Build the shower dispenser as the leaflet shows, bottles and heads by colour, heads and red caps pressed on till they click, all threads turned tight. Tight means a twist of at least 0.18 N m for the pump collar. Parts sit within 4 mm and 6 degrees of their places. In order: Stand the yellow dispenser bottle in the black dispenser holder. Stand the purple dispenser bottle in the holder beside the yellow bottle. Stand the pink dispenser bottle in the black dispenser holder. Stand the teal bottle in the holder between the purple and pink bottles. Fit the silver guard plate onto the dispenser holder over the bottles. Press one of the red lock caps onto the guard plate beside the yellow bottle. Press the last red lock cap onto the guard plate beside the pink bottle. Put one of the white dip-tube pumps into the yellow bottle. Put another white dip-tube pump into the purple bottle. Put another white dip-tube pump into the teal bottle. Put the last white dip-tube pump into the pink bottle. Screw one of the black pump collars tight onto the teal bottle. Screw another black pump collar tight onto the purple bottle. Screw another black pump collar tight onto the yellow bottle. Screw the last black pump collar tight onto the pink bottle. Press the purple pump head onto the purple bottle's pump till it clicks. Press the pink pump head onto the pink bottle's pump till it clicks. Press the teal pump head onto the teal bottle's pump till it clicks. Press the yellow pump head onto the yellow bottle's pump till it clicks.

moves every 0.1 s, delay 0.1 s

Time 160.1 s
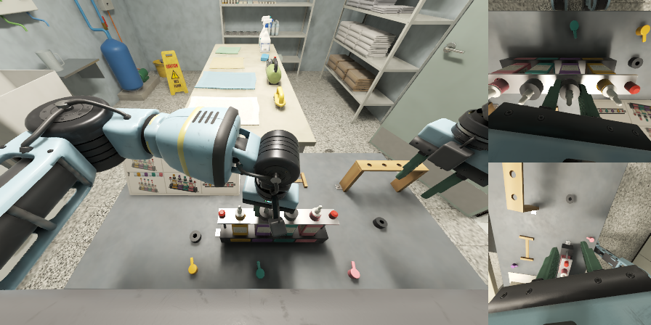C548 R590575301500600500543500410042e642535246 L513604297500600500403500525033e437542303 E500548

L500500500500549500500e499497500
L500500500500556500500
L500500500501558500500
L500500500501558500500
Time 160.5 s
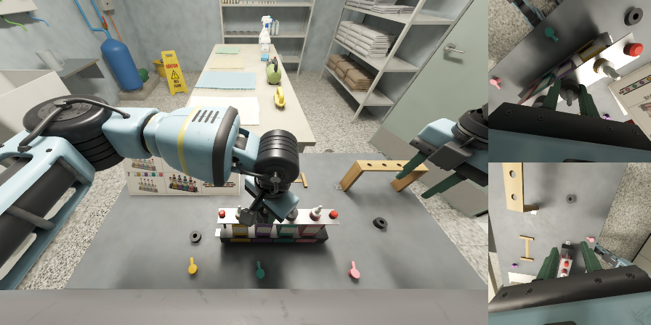C548 R590575301500600500543500410042e642535246 L513604297500600500442500581033e437541302 E500548

L501500500501558500500
L501500501501558500500
L501500501501559499500
L500500501501559499500e498497500
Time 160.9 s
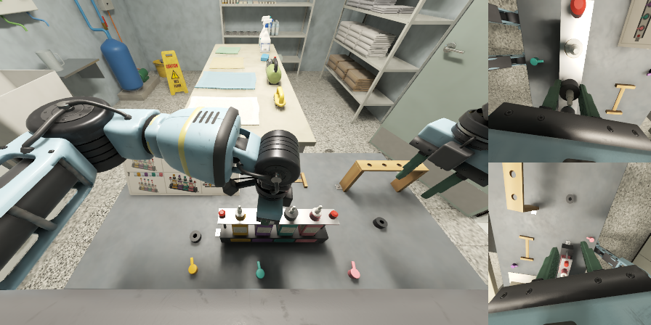C548 R590574301500600500543500410042e642535246 L513604297499600500525501597033e437542303 E500548

Re499496499 L500500500501558499500
L501500500501558500500
L501500500501558499500
L501500500501559499500
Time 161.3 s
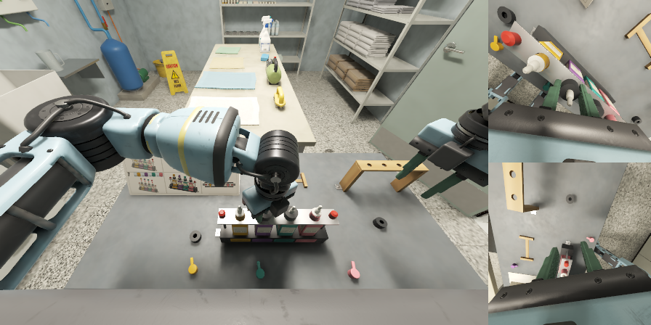C548 R590575301500600500543500410042e642534246 L513604297499600499591501542033e437541303 E500548

L501500500501559499500
L501500500500558499500
L501500500500558499500
L501500500500553499500e498498500
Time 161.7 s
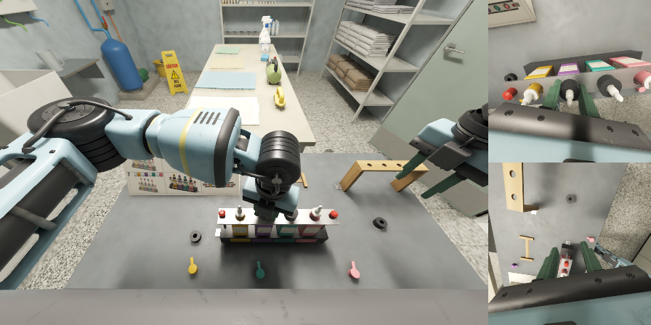C548 R590575301500600500543500410042e642534246 L513604297499600500590501456033e437542303 E500548

L500500499500545499500
L500500499500531500504
L500500500500515500500
L501500500500504500504
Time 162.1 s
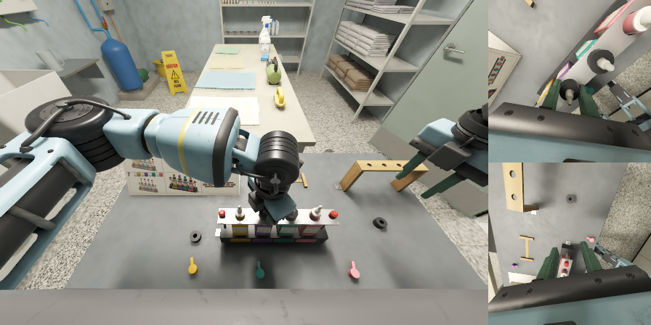C548 R590575301500600500543500410042e642534246 L513604297500600500545500411033e437542303 E500548

hold
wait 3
L500500500500501499510
hold
hold
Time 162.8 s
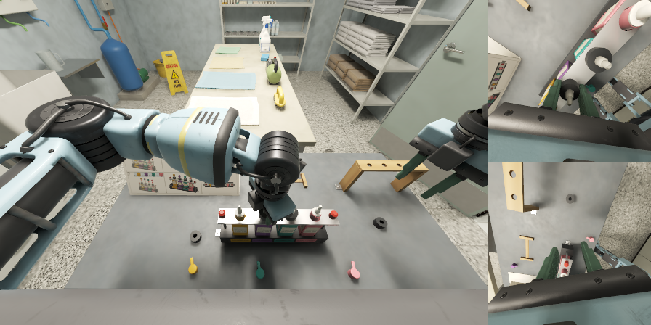C548 R590575301500600500543500410042e642534246 L513604297500600500543500410038e437542303 E500548

hold
L500495500
L500486500
L499473500
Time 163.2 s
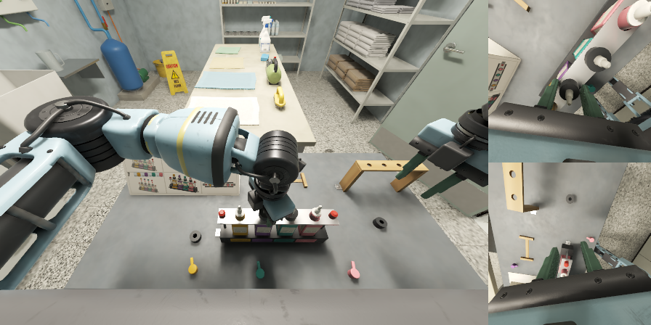C548 R590575301500600500543500410042e642534246 L513604297500600500542500409042e436541302 E500548

L497460499500498501500
L484461498500491501507
L463474497499480500500
L447489497499472499507e446491492
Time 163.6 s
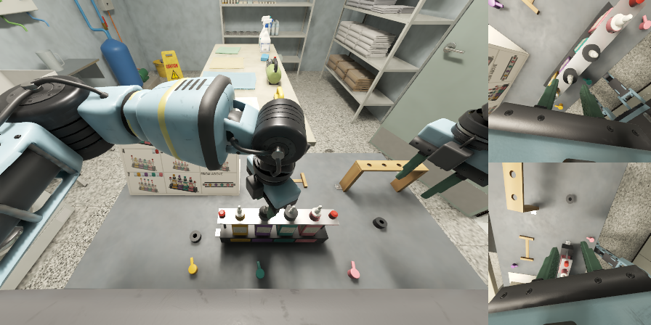C548 R590575301500600500543500410042e642534246 L510589297500600500547501412048e433533302 E500548

L441498497500469500500e441495488
L442507497500469500504e442501484
L444516496499470500500e444507480
L445520496499470501500e445509476
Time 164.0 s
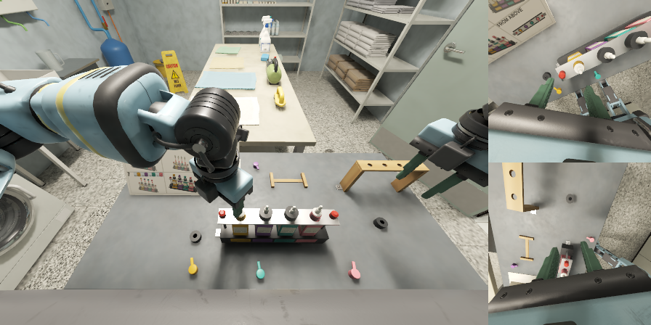C548 R590574301500600500543500410042e643534246 L486587295501600500581500441059e409531296 E500548

L444520497499470501500
L455528497500476500500
L474543498500486500500
L489551500500494501500
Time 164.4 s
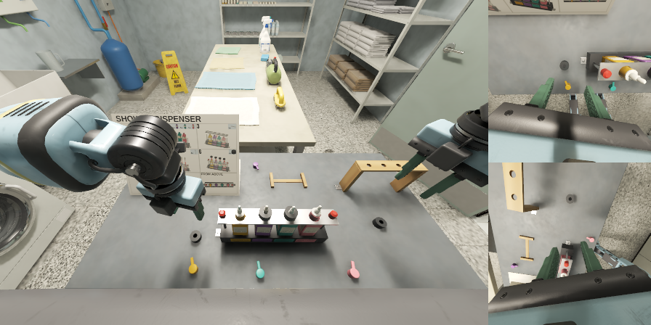C548 R590575302500600500543500410042e643534246 L463598293501600500598499480059e387538285 E500548

L497551501500498501500e501526501
L500545501e504522502
L501537500e504518502
L501527500
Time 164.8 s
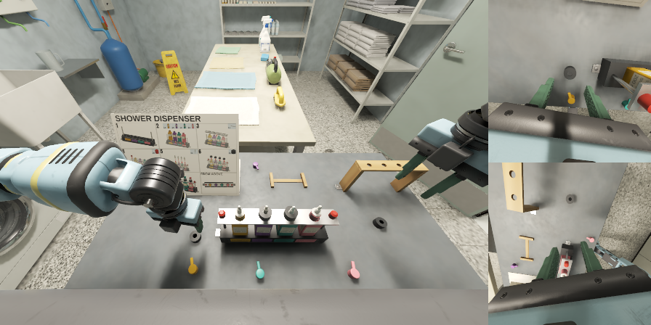C548 R590575301500600500543500410042e642534246 L460619293500600500599500486059e385549284 E500548

L500518500
L500509500
hold
hold
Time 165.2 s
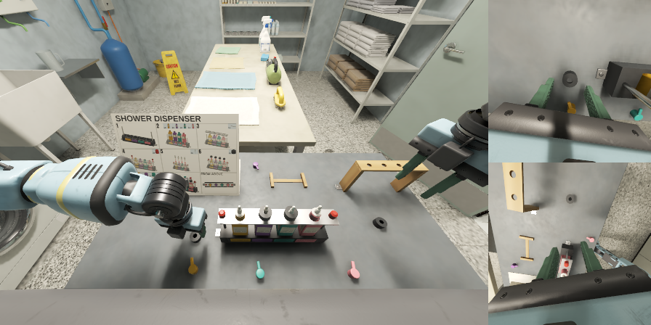C548 R590575301500600500543500410042e642534246 L460628293500600500599500486059e386554284 E500548

hold
hold
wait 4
L500508500500500500497
L500516501500500500491
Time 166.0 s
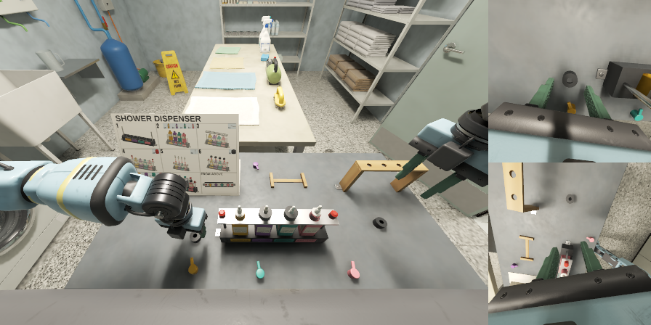C548 R590575301500600500543500410042e642534246 L460628293500600500599500486058e386554284 E500548

L501520500
L501520500
L500516500
L500510500
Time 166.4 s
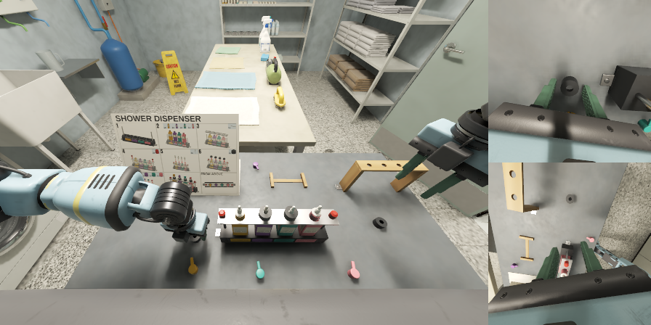C548 R590575301500600500543500410042e642534246 L460637293500600500599500486050e387558284 E500548

L500505500
hold
hold
L500500500500500500460
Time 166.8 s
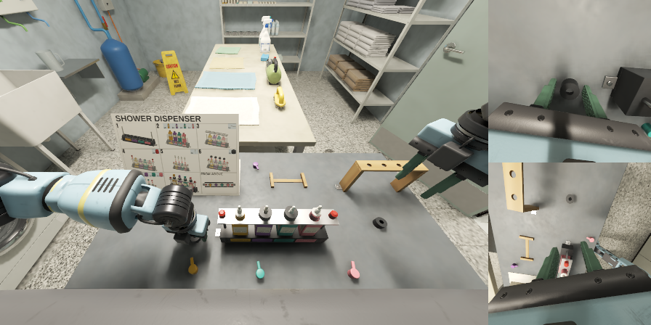C548 R590575301500600500543500410042e642534246 L460639293500600500599500485050e388560284 E500548

L500500500500500500460
L500500500500500500460
L500500500500500500466
hold
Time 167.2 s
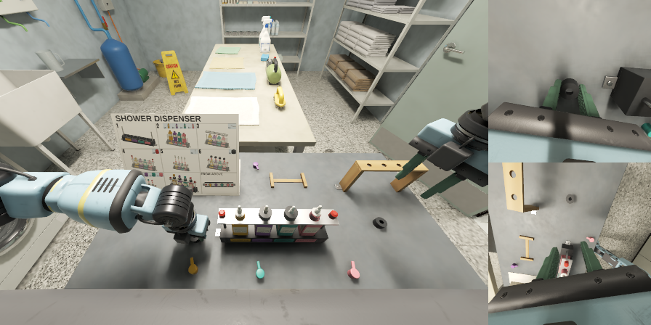C548 R590575301500600500543500410042e642534246 L460639293500600500599500485032e388560284 E500548

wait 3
L500489500
L500476500
L500462500500499500500
L502452500500495500500e495474501
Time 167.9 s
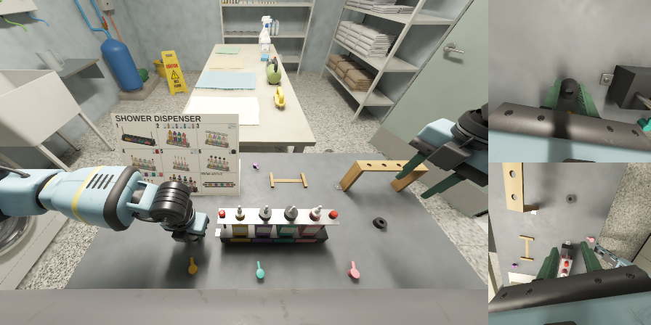C548 R590575301500600500543500410042e642534246 L460634293500600500599500486032e387557284 E500548

L506452500499480500500e501474504
L510458500499464500500e505481506
L513468501499457500500e509487508
L513475501499455500500e510490508
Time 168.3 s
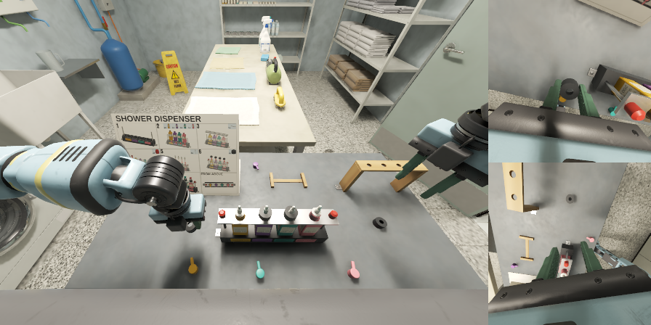C548 R590575301500600500543500410042e642534246 L463614293500600500599500515032e387547285 E500548

L513478501500455500500e511491508
L513479501500455500500e511490508
L513479501500455499500e511489507
L513479501500455499500e511489506
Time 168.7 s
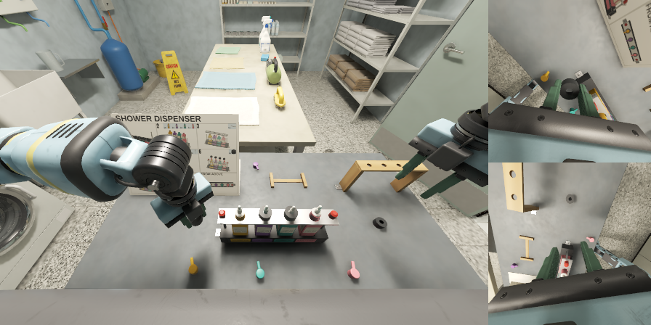C548 R590575301500600500543500410042e642534246 L469603294500600500567500574032e392543289 E500548

L513480501499454500500e513490507
L513483501499454500500e513489507
L512487501500455500500e513490506
L513488502500455500500e511489505
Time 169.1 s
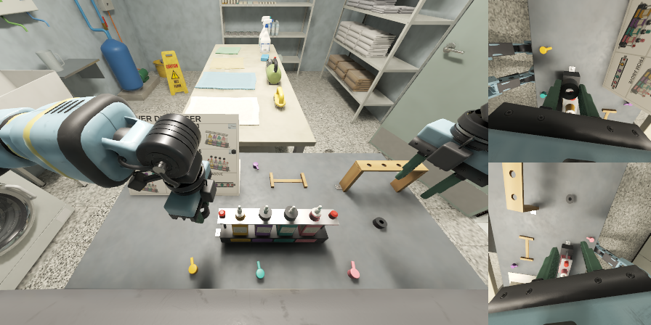C548 R590575301500600500543500410042e642534246 L474594294500600500504500600032e397538292 E500548

L513491502500455499500
L513492501500455500500
L513491501499455500500
L513491501499454499500
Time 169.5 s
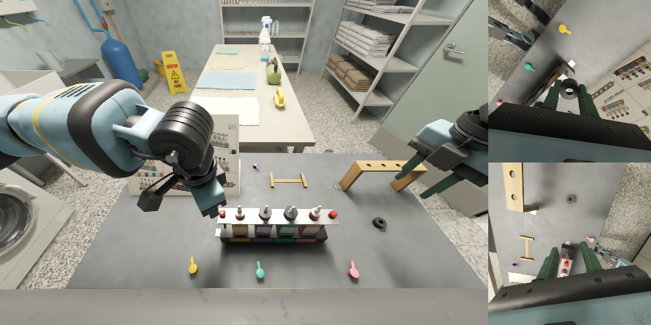C548 R590575302500600500543500410042e642534246 L480590295500600500440500580032e403534295 E500548

L513492501500454500500e512489504
L513493501500455500500e513486503
L513495501500455500500
L513495501500455500500
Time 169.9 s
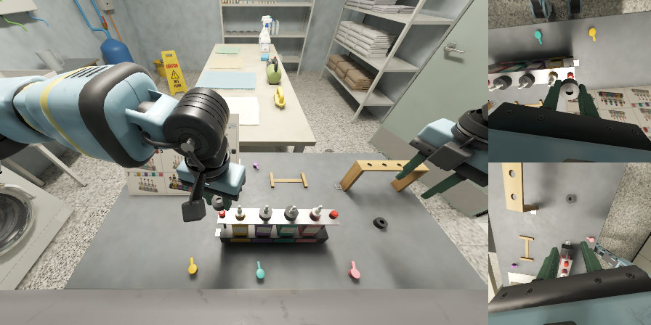C548 R590575301500600500543500410042e642534246 L486586296500600500403500523032e409529296 E500548

L512498501499455500500
L513498501499455499500
L512500500500457499500
L511502501500460500500e511491501
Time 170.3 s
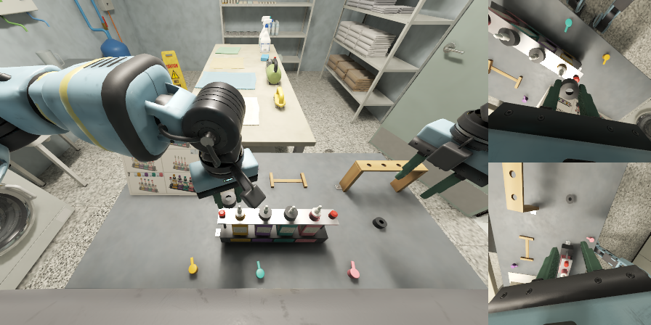C548 R590575301500600500543500410042e642534246 L491585296500600500410500456032e414527298 E500548

L510504501500466500500
L507507501500474500500
L504510501499484500500
L502510500499492500500
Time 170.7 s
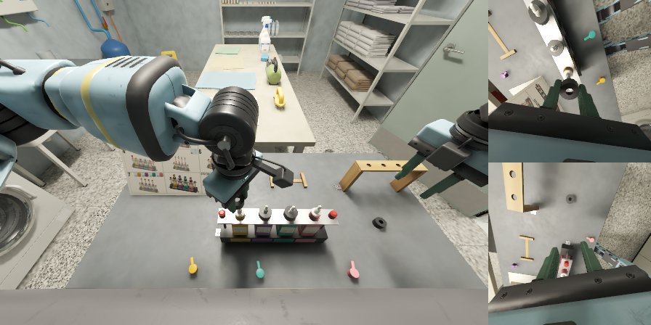C548 R590575302500600500543500410042e642534246 L495587297500600500444500417032e419524298 E500548

L501506500500497500500
hold
hold
hold
hold
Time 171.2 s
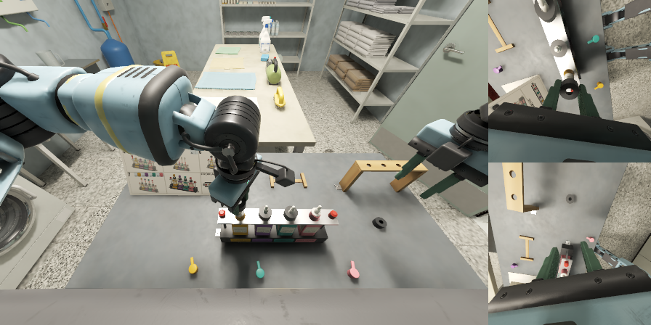C548 R590575302500600500543500410042e642534246 L496590297500600500450500413032e420526299 E500548

L501510500
L502520501
L501524500
L500523500
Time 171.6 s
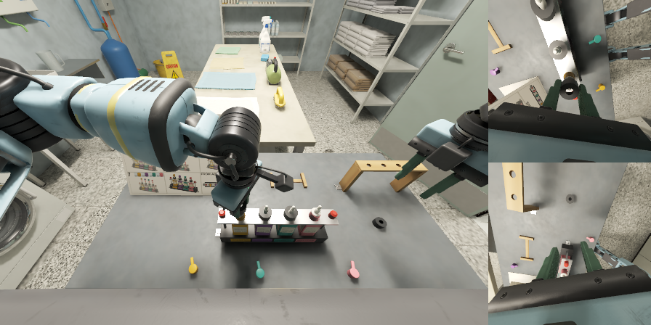C548 R590575302500600500543500410042e642534246 L497595297500600500450500413032e421528299 E500548

L500518500
L500512500
L500506500
hold
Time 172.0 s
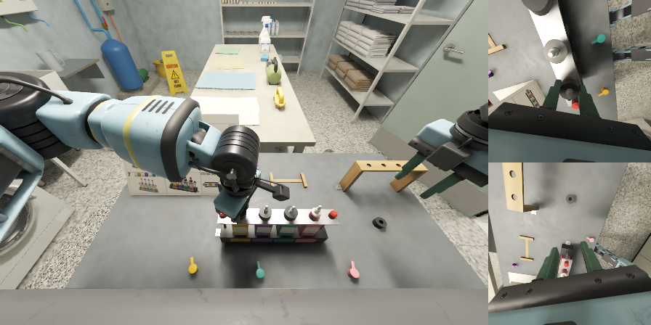C548 R590575302500600500543500410042e642534246 L497602297500600500450500414032e421533300 E500548

hold
L500503500500499500504
L500505500500502500500
L500505500500514500500
L500505500501529499500
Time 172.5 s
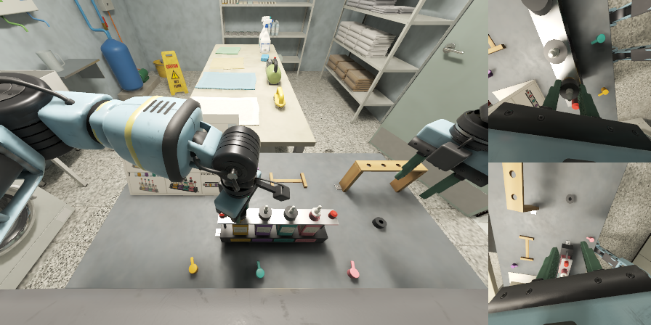C548 R590575302500600500543500410042e642534247 L497602297499600500449499414032e421533301 E500548

L500505500501543499500
L500505500501553500500e500503501
L500505500501557500500e500500500
L500505500501558499500
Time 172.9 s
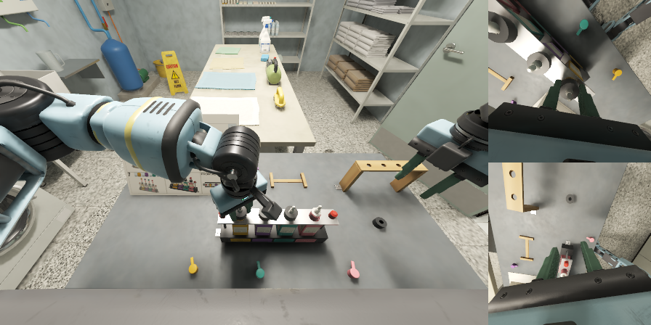C548 R590575301500600500543500410042e643534246 L497602297499600500410499457032e421533300 E500548

L500505500500558499500
L501505500500558499500
L501505500500558499500
L501505500500558499500e499502500
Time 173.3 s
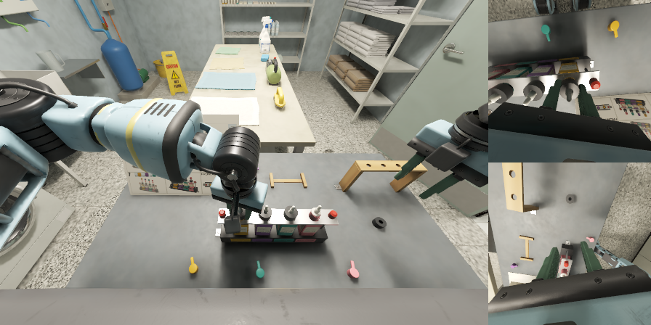C548 R590575302500600500543500410042e642534247 L496603297499600500409499541032e421535301 E500548

L501505500500558499500
L501505500500558499500
L501505500500558499500
L501505499500558499500
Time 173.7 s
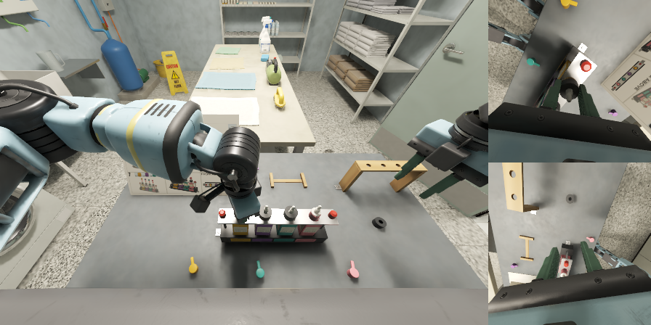C548 R590575302500600500543500410042e642534247 L496603298499600500473500596032e421535301 E500548

L501505499500558499500e499502500
L501505499500558499500
L501505499500558499500
L501505499500558499500
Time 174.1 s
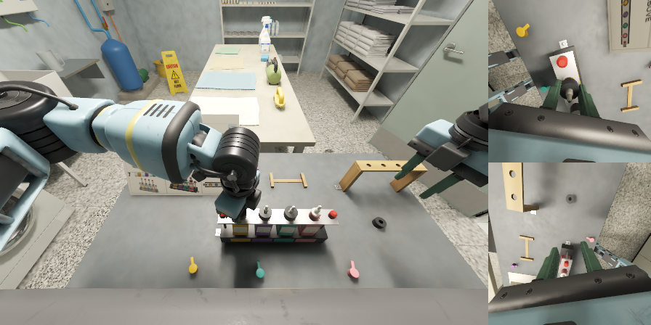C548 R590575302500600500543500410042e642534247 L496603298499600501556500583032e421536301 E500548

L501505499500558499500
L501505499500559499500e500502500
L501505499500558500500
L501505499500558500500
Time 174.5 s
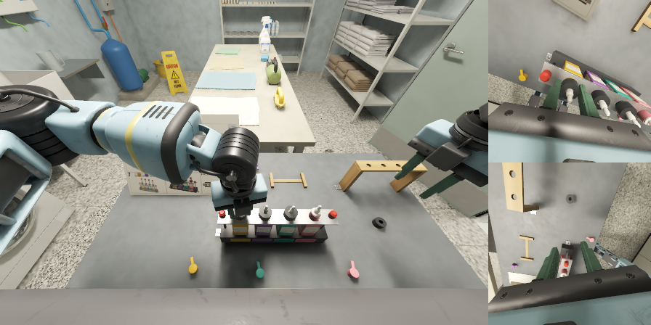C548 R590575302500600500543500410042e642534246 L496603297500600501599500511032e421536301 E500548

L501505499499558500500
L500505499499557500500
L500505499500549499500
L500505499500538499510e499501500
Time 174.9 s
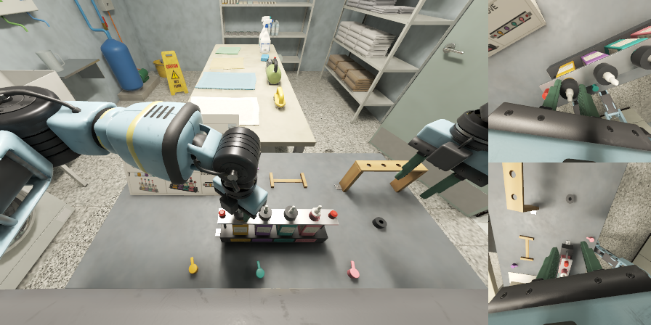C548 R590575302500600500543500410042e642534246 L497603297499600500573501432032e421537301 E500548

L500505499500521500509
hold
L501500500500501499500
L500499500500498499500
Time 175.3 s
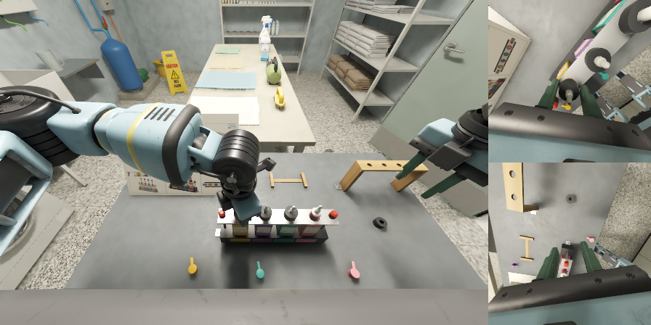C548 R590575301500600500543500410042e642534246 L497604297499600500545500411041e421537301 E500548

L500499500500486500500
L500500500500471500500
L500500500499456500500
L500500500499447500500
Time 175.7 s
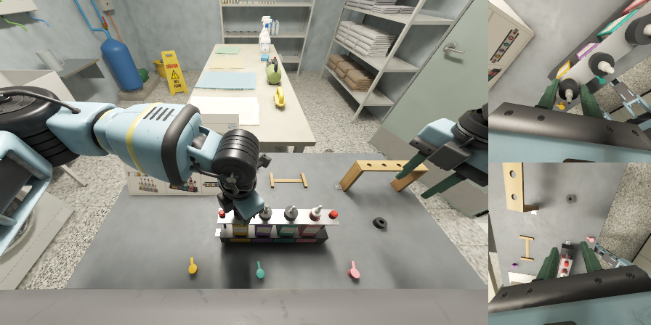C548 R590575301500600500543500410042e642534246 L497604297500600500563500423041e421537301 E500548

L500500500500443500500e500497500
L500501500500442500500
L500500500499441500500
L500500500499441500500
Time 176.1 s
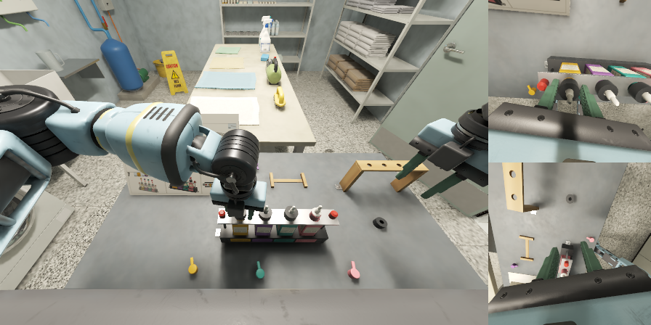C548 R590575301500600500543500410042e642534246 L497604297500600500600500496041e421537301 E500548

L500500500500442500500e500497500
L500500500500442500500
L500500500500442500500
L500500500500442499500e500497499
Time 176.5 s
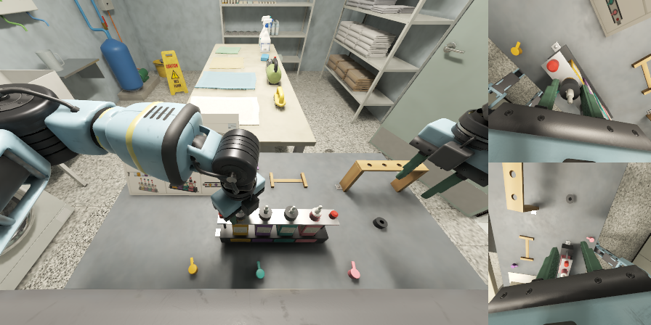C548 R590574301500600500543500410042e642534246 L497603297500600500566500575041e421536301 E500548

L500500500500442499500
L500500500499442500500
L500502500499442500500
L500500500500442500500e501497500
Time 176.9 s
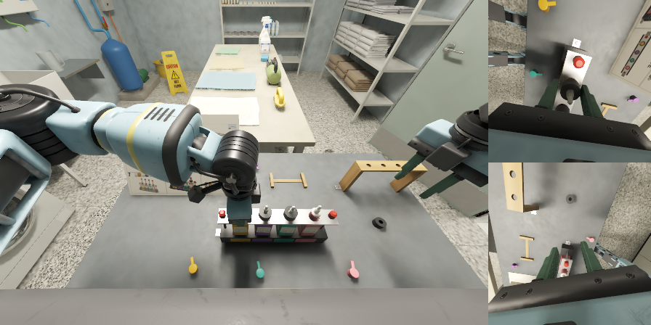C548 R590575302500600500543500410042e642534246 L497604297500600500484500599041e421537301 E500548

L500500500500442500500
L500500500499443500500
L500500500499451500500
L500500500500463500494e500496500
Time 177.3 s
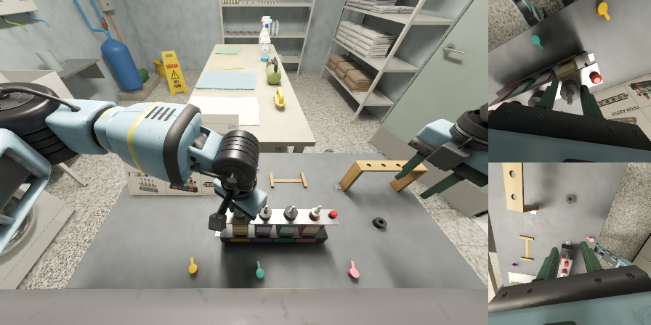C548 R590575302500600500543500410042e642534246 L497604297500600500414500551041e421536301 E500548

L500500500500479500500
L500500500500493500494
L500500500500499500494
hold
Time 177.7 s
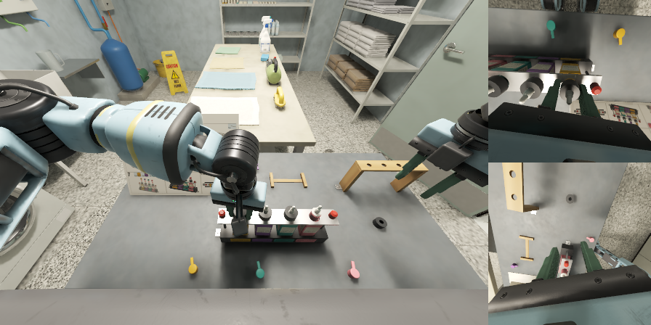C548 R590575301500600500543500410042e642534246 L497604297500600500402500518034e421535301 E500548

hold
L500500500500503500494
L500500500500515500500
L500500500500530500500
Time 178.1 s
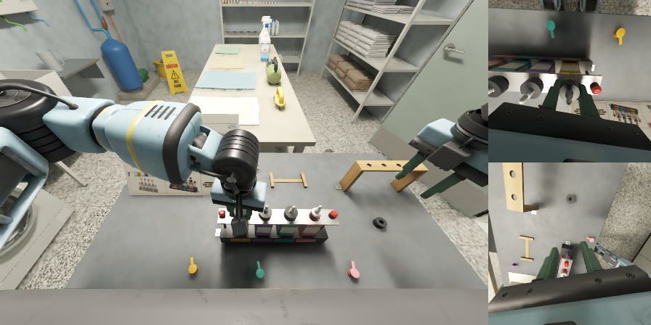C548 R590575301500600500543500410042e642534246 L497604297500600500402500519033e421535301 E500548

L500500500500544500500
L500500500501553500500
L501500500501557500500e500499500
L501500500501558500500
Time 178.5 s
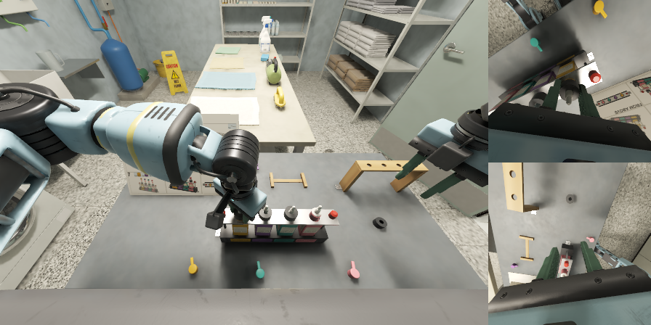C548 R590575301500600500543500410042e642534246 L496604297500600500431500572033e421536301 E500548

L501500500500559500500
L500500500500559499500
L500500500500558499500e498501500
L501500500501558499500
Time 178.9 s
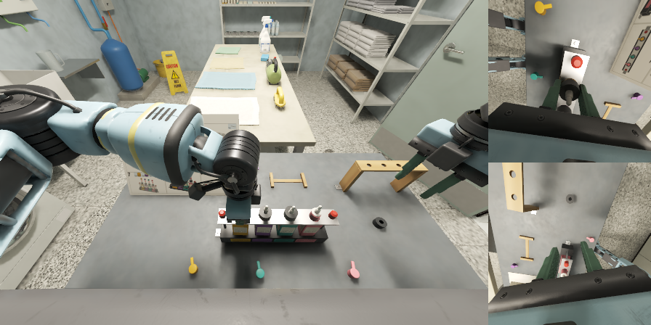C548 R590575301500600500543500410042e642534246 L496604297499600500513500599033e421537301 E500548

L501500500501559500500
L501500500501558499500e500498499
L501500501500558499500
L501500501500558499500
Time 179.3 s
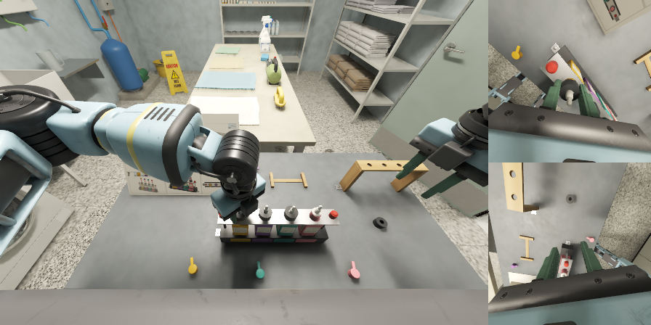C548 R590575301500600500543500410042e642534246 L496604297499600500585501553033e421537301 E500548

L501500500501558499500
L501500500501559499500
L501500500500559499500e499500500
L501500500500556499500
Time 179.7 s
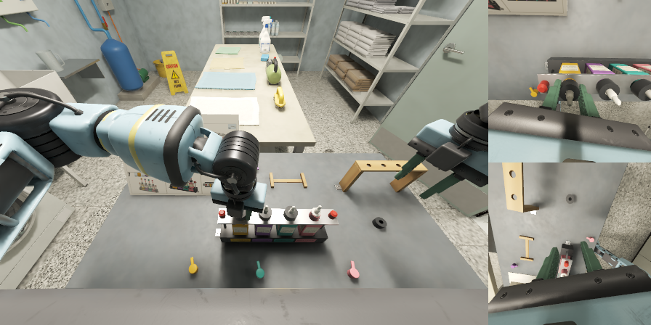C548 R590575302500600500543500410042e642534246 L496605297499600500595501468033e421538301 E500548

L501500499500548499500
L501500499500538499500
L501500500500521499500
L500500500500507499500
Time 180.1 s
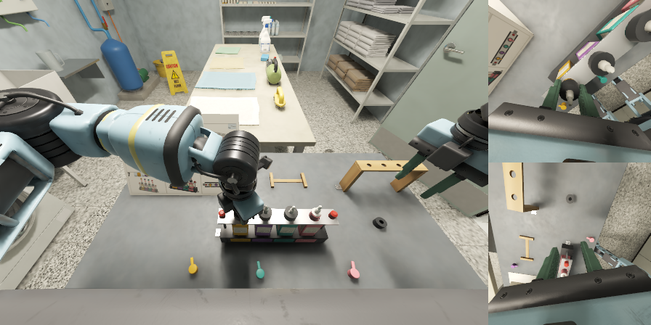C548 R590575301500600500543500410042e642534246 L497604297499600500550500413033e421538301 E500548

hold
hold
L501500500500500500510
L501500500500500500508
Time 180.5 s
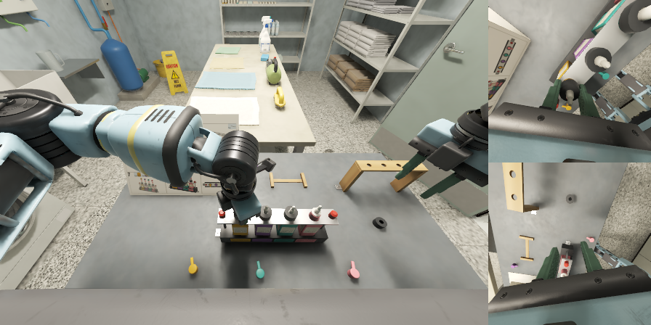C548 R590575301500600500543500410042e642534246 L496604297500600500544500410033e421538301 E500548

hold
hold
L499500500500497499500
L500500500500485499500
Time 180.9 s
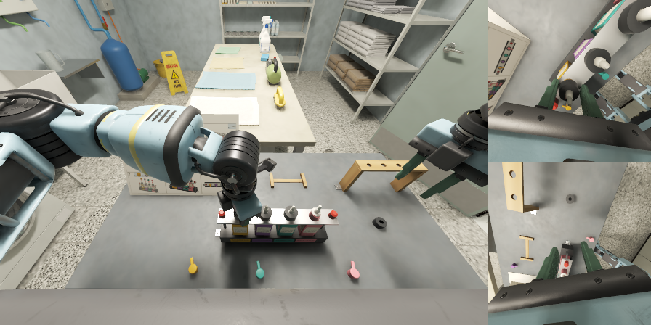C548 R590575301500600500543500410042e642534246 L497604297500600500544500410041e421538301 E500548

L500500500500470500500e501497500
L500500500499457500500
L500500500499447500500
L500500500499443500500
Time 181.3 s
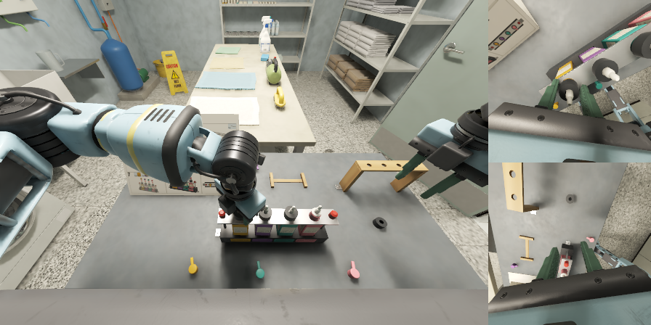C548 R590575301500600500543500410042e642534246 L497604297500600500577500436041e420538301 E500548

L500500500500442500500e501497500
L500500500500442500500
L500500500499442500500
L500500500499441500500e500498500
